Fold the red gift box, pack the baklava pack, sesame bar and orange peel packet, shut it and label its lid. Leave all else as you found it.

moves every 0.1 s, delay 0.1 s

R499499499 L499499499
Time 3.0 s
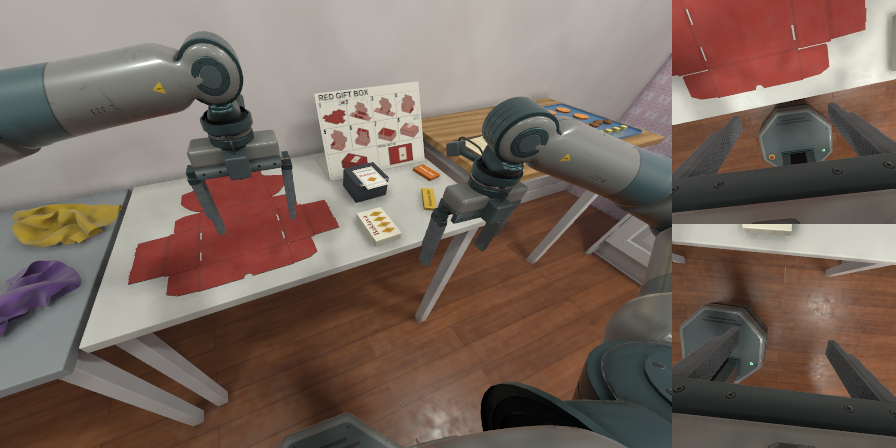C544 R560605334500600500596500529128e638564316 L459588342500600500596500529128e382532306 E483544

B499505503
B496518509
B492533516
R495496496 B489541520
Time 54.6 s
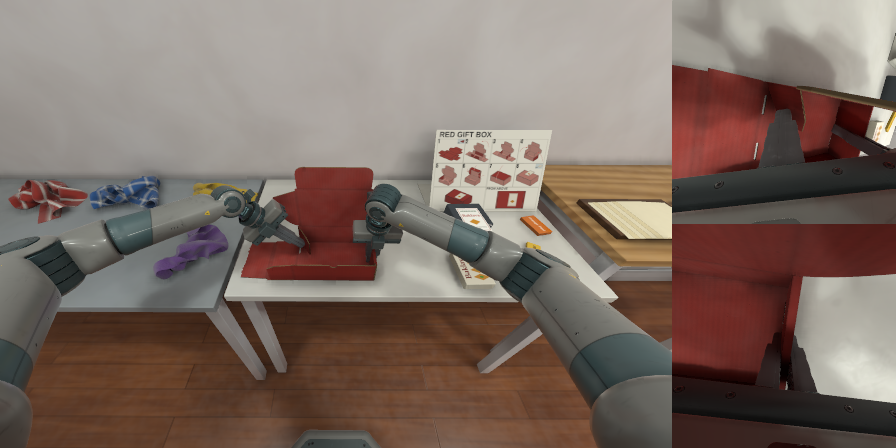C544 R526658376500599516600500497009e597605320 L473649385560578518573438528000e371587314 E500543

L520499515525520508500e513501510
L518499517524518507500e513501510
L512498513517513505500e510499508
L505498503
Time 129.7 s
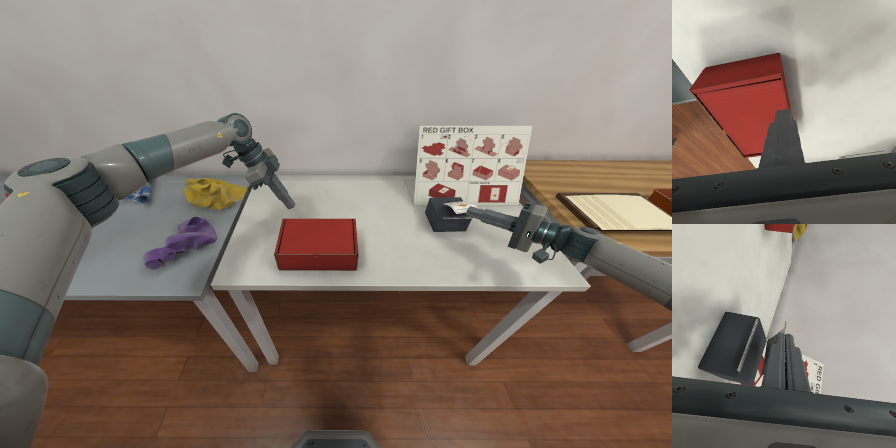C544 R600624398429518569487402512000e653585270 L464626403544590498505500600000e390561332 E500543

R446467535
R446469534500502500500
R462477523
R481488510
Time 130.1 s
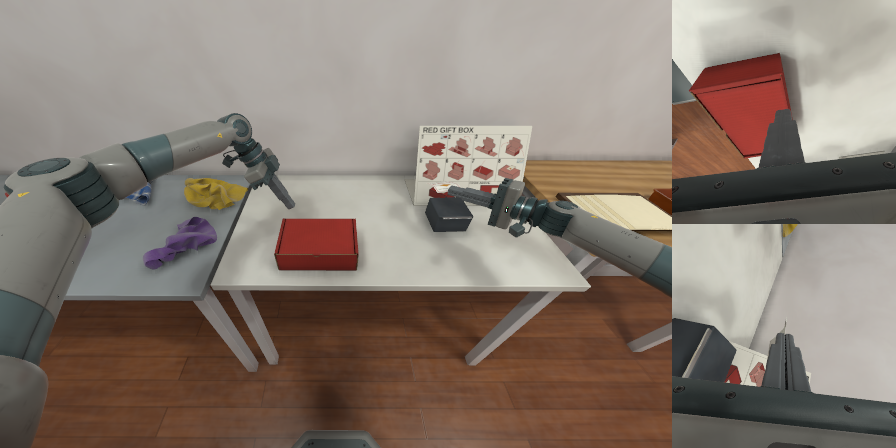C544 R584612409430518569488402513000e649583281 L464626403544590498505500600000e390561331 E500543

hold
hold
hold
hold
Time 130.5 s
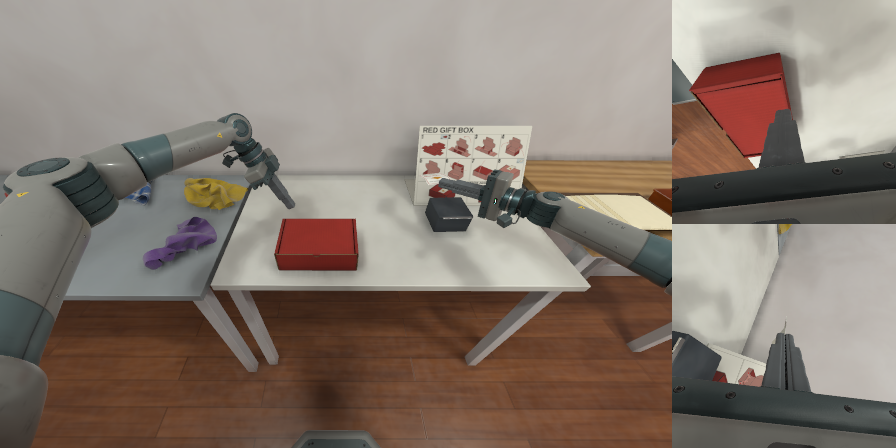C544 R580610412431518570488402513000e648582284 L464626403544590498505500600000e390561332 E500543

hold
B500504500
B500514500
R498498499 B500529499
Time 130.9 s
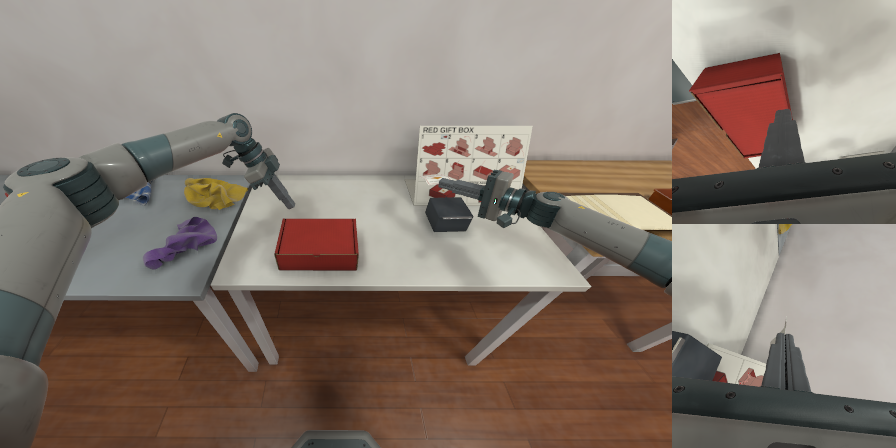C544 R580610412431518570488402513000e648582284 L464626403543590498505500600000e389561331 E500543

B500543499
B501553499
B501559499
B500560498
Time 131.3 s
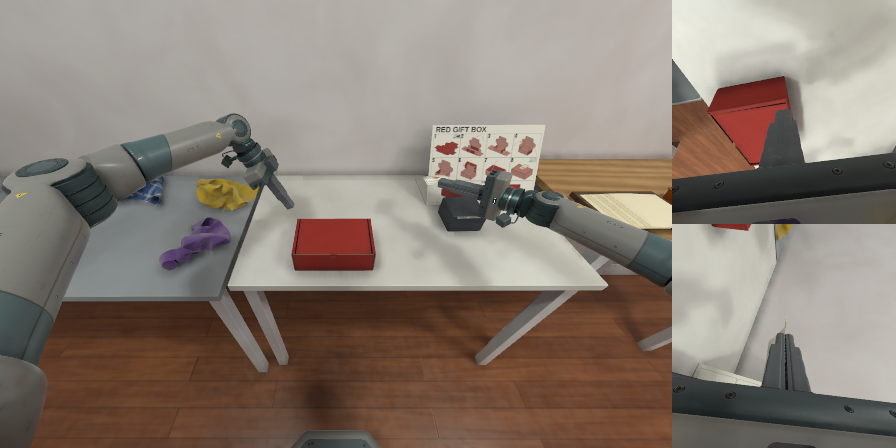C544 R579610412431518570488402513000e647581284 L463626403543590498505500600000e388561331 E500543

B500555498
B500546499
B500535500
B500521500
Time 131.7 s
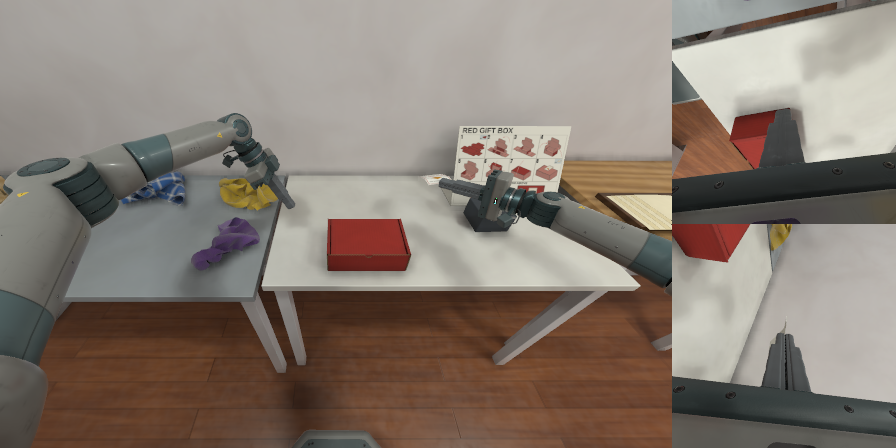C544 R580609412431518570487402513000e649582284 L464626403544590498505500600000e391561332 E500543

hold
hold
hold
hold
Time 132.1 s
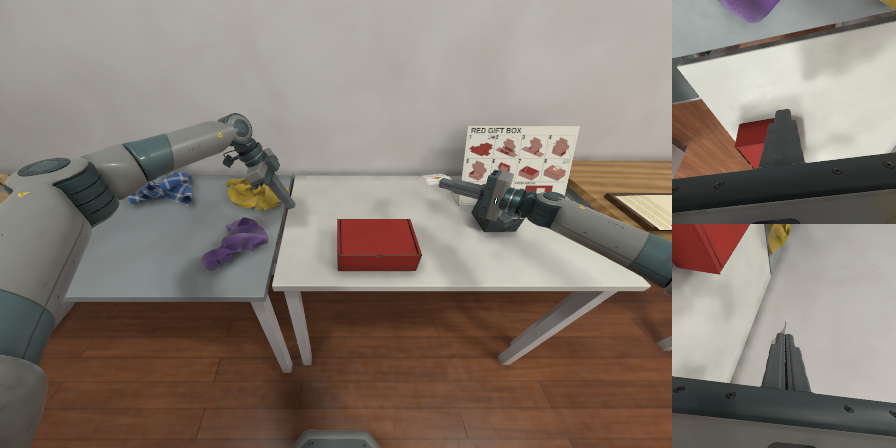C544 R580610412431518570488402513000e649582284 L464626403544590498505500600000e390561331 E500543

hold
hold
hold
hold
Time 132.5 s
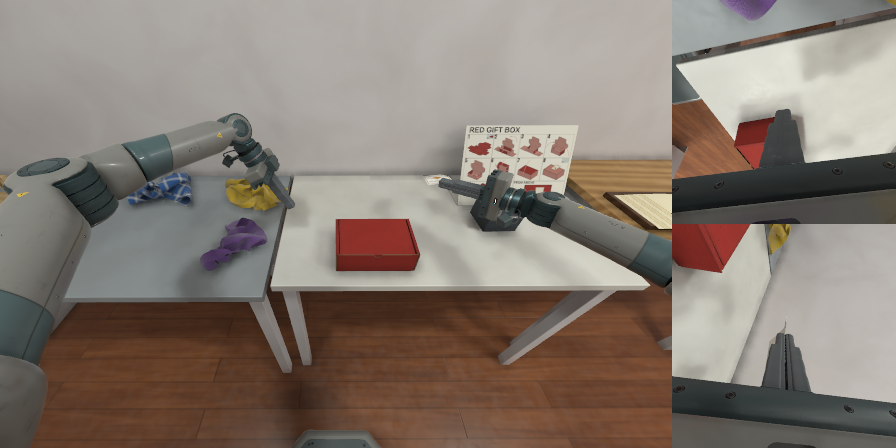C544 R580610412431518570488402513000e648582284 L464626403544590498505500600000e390561331 E500543

hold
R480504487502501506500 L528499497500499500500
R460509475504503512500e494538486 L557499496
R445513465504503515500e491551480 L580499495500499500500
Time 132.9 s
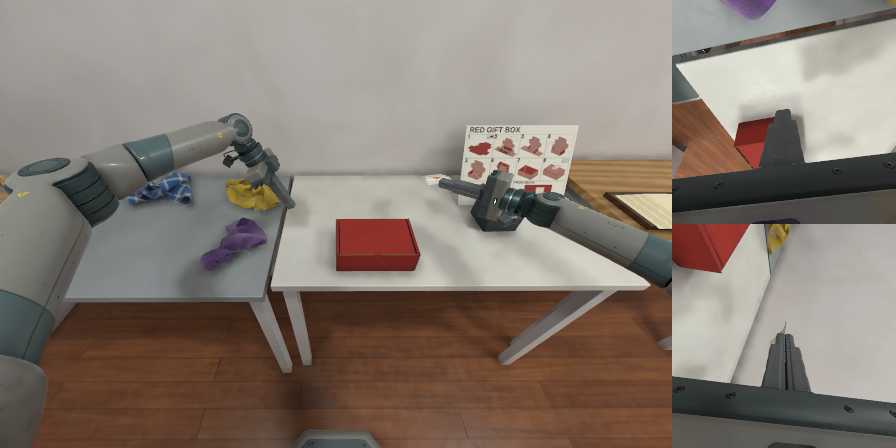C544 R579610412431516570489401512000e648583283 L465626403544590498504500600000e391561332 E500543

R446511463504503513500 L584498496500498500500
R447508461502500506500 L583499495501498500500
R446506459500498498500 L577499495501498500500
R447506459499497493500 L553499496
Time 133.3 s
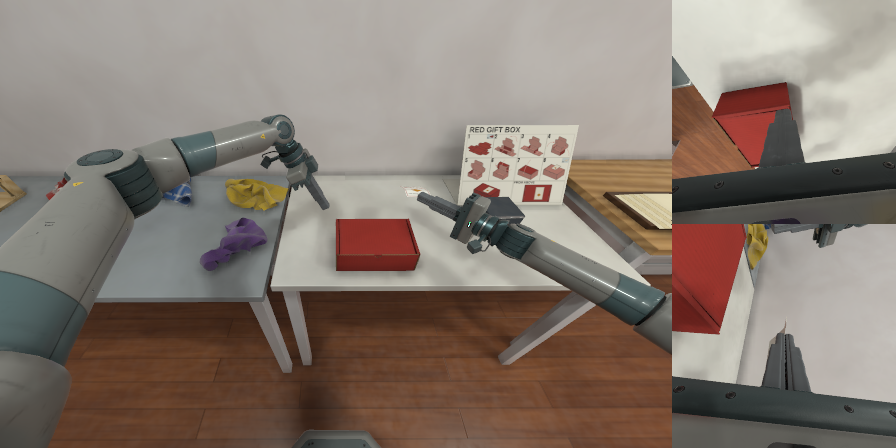C544 R559615399431503573504400508000e645600275 L494626402543590498503501600000e408560339 E500543

R446511458498497491500
R448515459497498491500 L504499499
R450517461497499491500
R462520467498499493500
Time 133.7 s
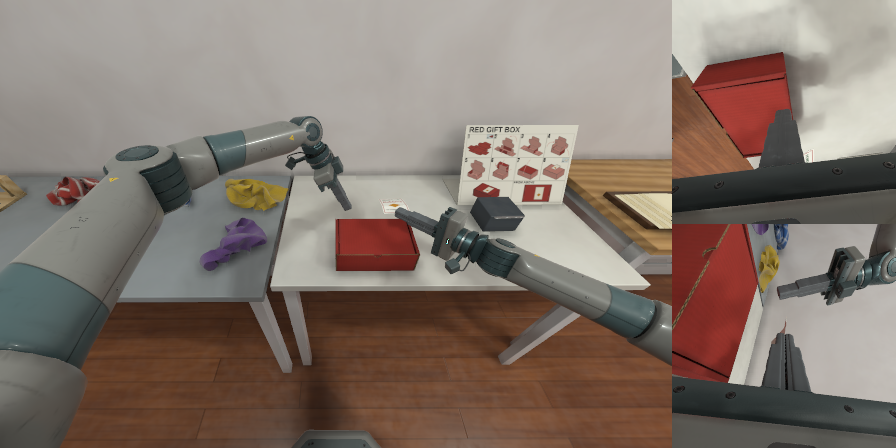C544 R540618385430511571495401510000e644600276 L508626401543590499502500600000e418560341 E500543

R475521476499499495500
R488516486
hold
hold
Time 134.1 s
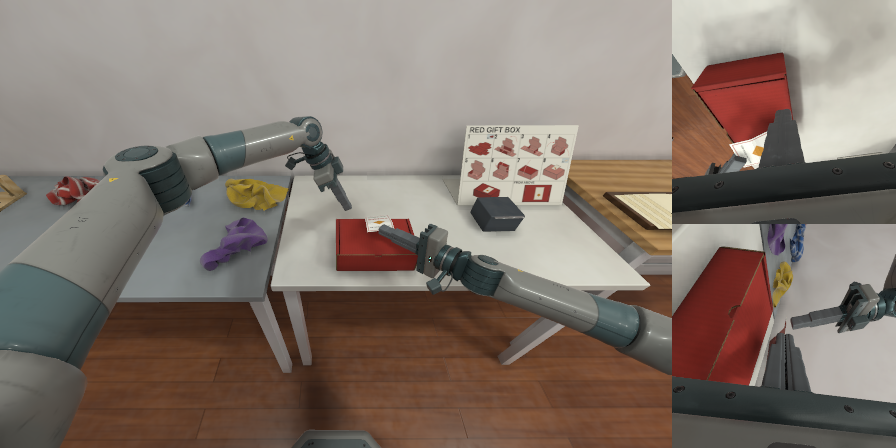C544 R530626376431517570488401512000e643603277 L508626401543590499502500600000e418560341 E500543

hold
hold
hold
hold
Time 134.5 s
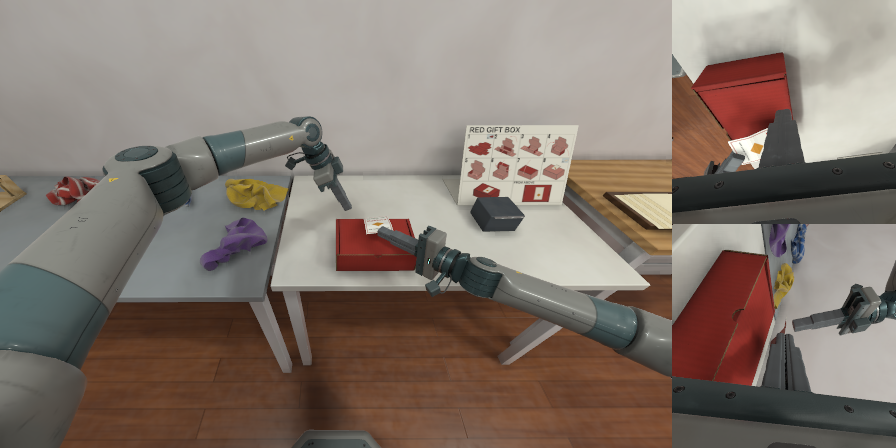C544 R530626376431517570488402512000e643603277 L508626401543590499502500600000e418560341 E500543

L499498498
hold
hold
hold
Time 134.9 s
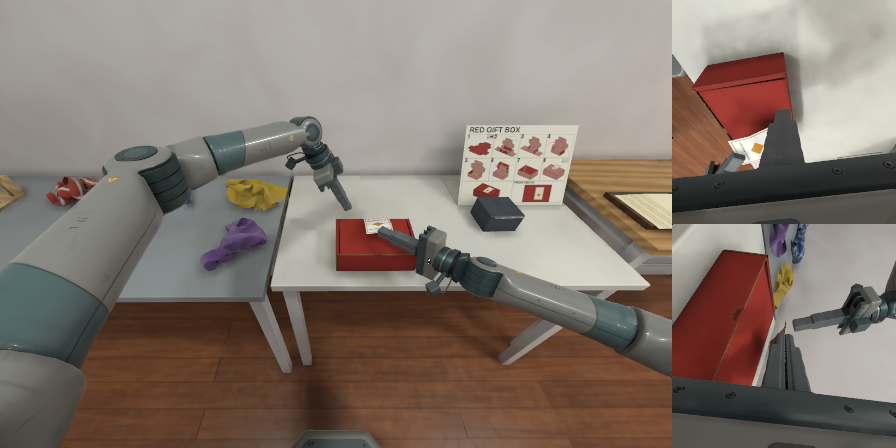C544 R530626376431517570488402512000e643603277 L508626401543590499502500600000e418560341 E500543

R498506496 L519505493500499500500
R497513494 L538511488
R497518493 L551518484
R499518493 L548520486500499500500
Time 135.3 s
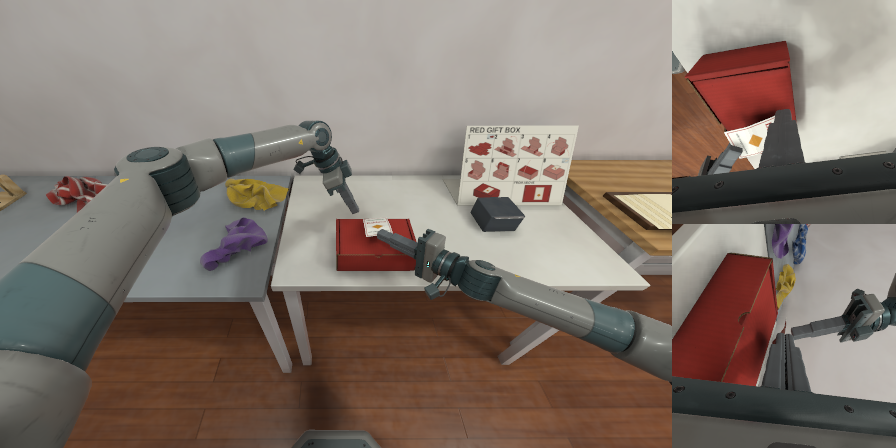C544 R530629375431518570488402512000e643604276 L517628398543590499501500600000e422561342 E500543

R499517493500499500500 L534521489
R498517493 L520521493
R498511495 L508518497
R498505497 L502513499
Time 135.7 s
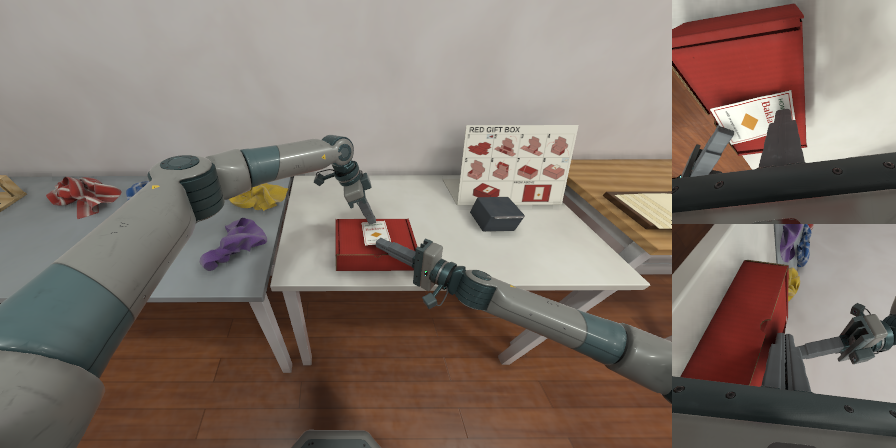C544 R529636373430517569488402512000e640609272 L528636395543590500500500600000e432565342 E500543

L500506499
hold
hold
R500498499500500500510
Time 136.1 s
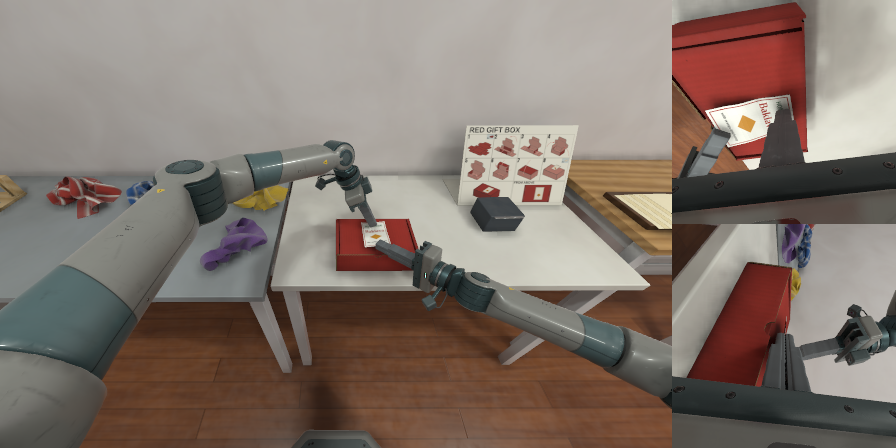C544 R529636373430518569488402512000e640611272 L529639395543590500500500600000e433567342 E500543

R500496498500500500508
R500495489
R502495479
R516491475
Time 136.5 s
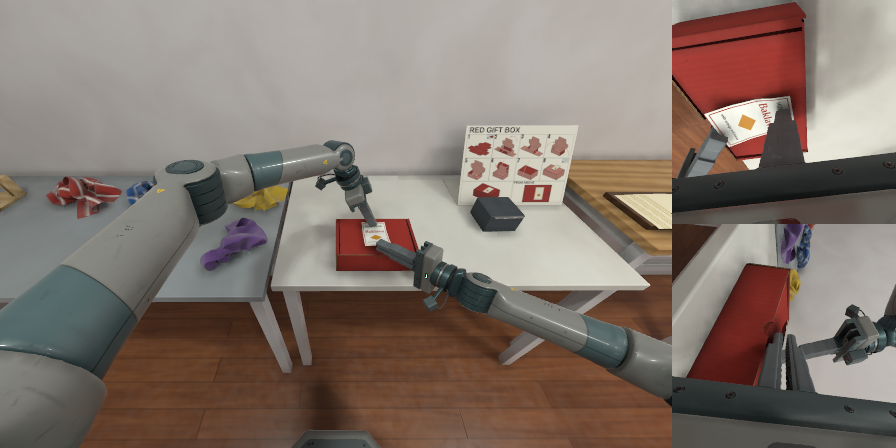C544 R529636371430518569488402513007e641610271 L529639395543590500500500600000e433567342 E500543

R533486477 L500500498
R551481483 L500494498
R560478488 L500489496
R564476491 L499490485e491493500
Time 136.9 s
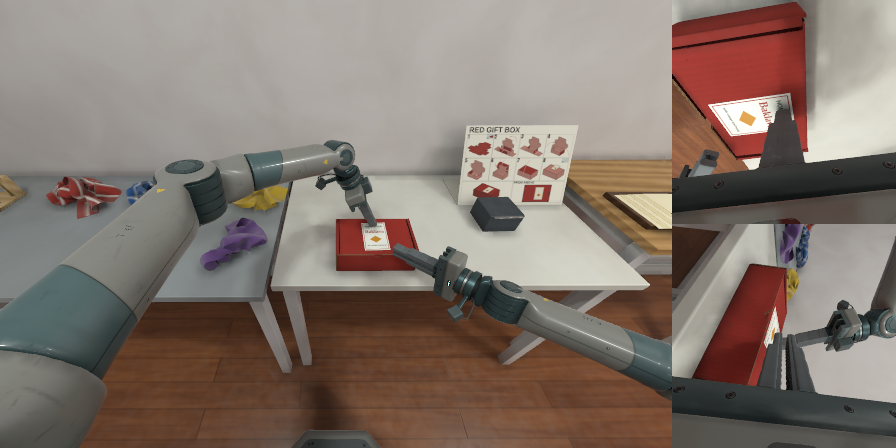C544 R542631363430518569488402513007e648604261 L529638395543590500500500600000e433567342 E500543

R565476492 L498497474e486495500
R565476492 L498506476e488500499
R562477493 L498510487
R542484495 L499508496
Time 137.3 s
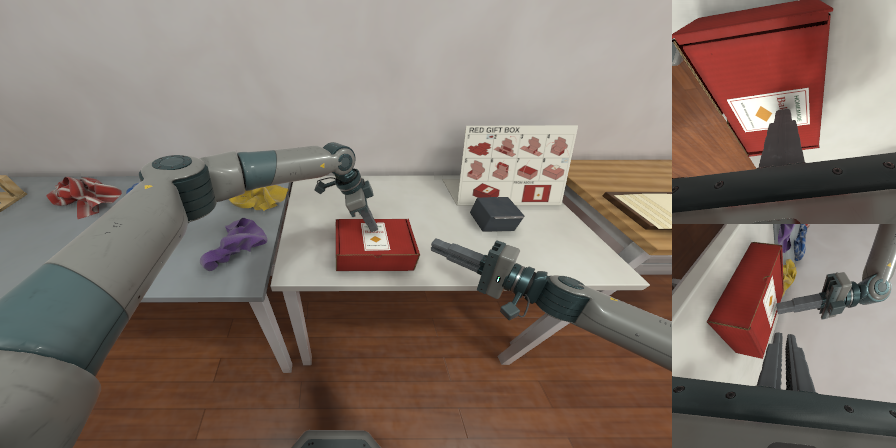C544 R566623361430518569487402513007e657590247 L528638388543590500500500600000e428565342 E500543

R520492498
R504497499 L499495500
L499490497
L499491486
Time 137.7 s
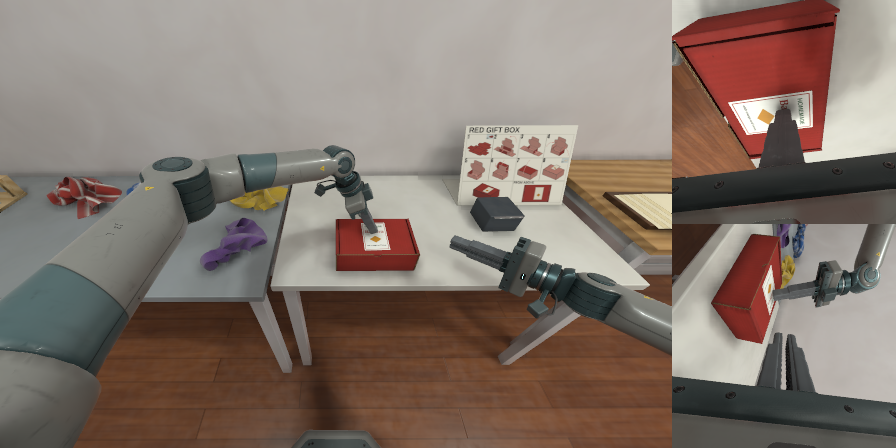C544 R574620360430518569488402513007e660584241 L528638388543590500500500600000e428566342 E500543

L499496474
L499505476
L499509486
L499508496
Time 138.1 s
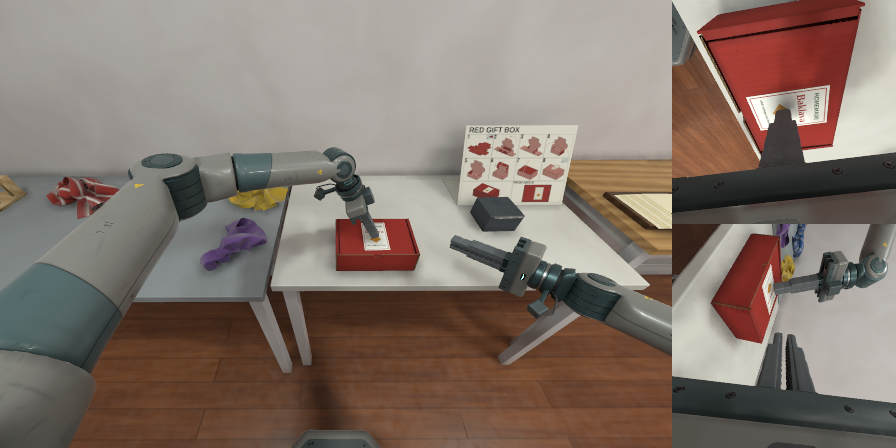C544 R573620360430518569488402512007e660584241 L528638382543590500500500600000e425564342 E500543

hold
L499496500
L499491497
L500491486
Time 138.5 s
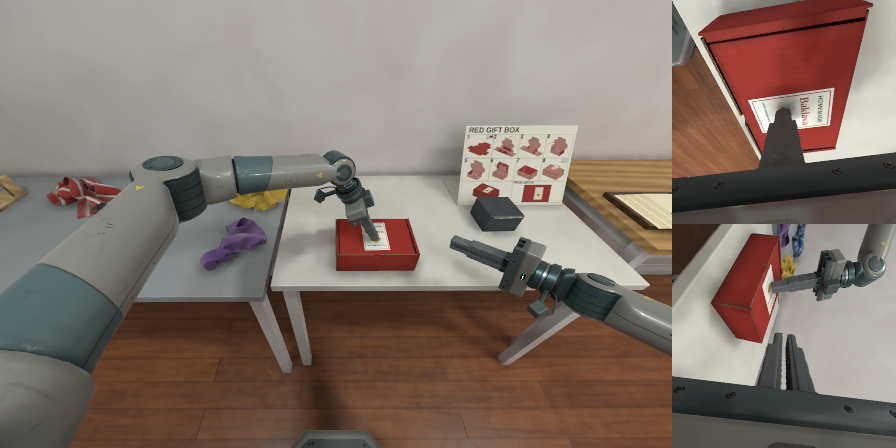C544 R574620360430518569488402513007e659584241 L528639381543590500500500600000e424565342 E500543

L499495475
L499504476
L499509486
hold
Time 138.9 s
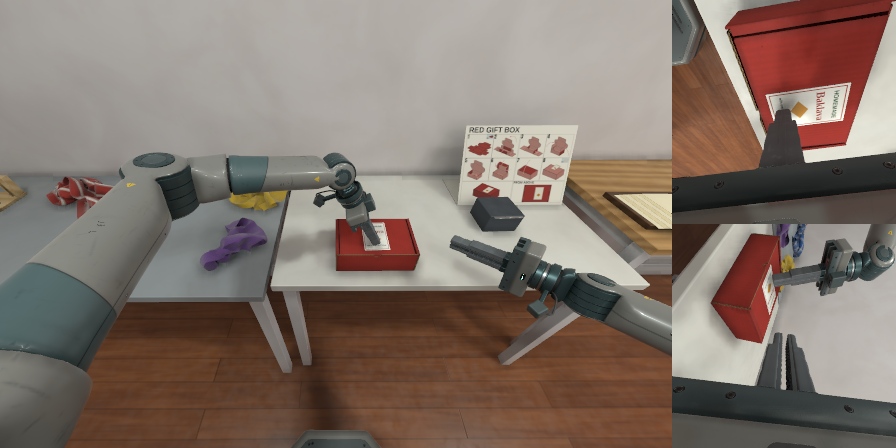C544 R573620360430517569488402512007e660584241 L528638375543590500500500600000e422564342 E500543

L499504499
hold
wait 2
L494482500
R499499499500500500540 L485464500
